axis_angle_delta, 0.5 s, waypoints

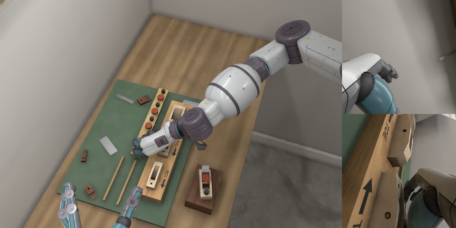R 718 -132 43, 69 -33 -64, 43 90 -1, 0, tips 24 49 133, 29 68 136, 9 55 80. L 611 221 428, 33 -93 17, -94 -34 1, 119, tips 22 14 152, 30 -130 154, 6 -130 154. Base. Camera 369 444 1130, 22 -54 -81, -92 -38 1

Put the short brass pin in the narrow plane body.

right position: 0.0 0.8 3.1; rotation: 0.05 0.98 0.18 7.0; thumb: 0.1 0.6 -0.3; index: -0.1 -0.9 -0.5; middle: 0.0 0.1 -0.1
left position: -0.1 0.0 0.0
base: 0.0 0.0 0.0
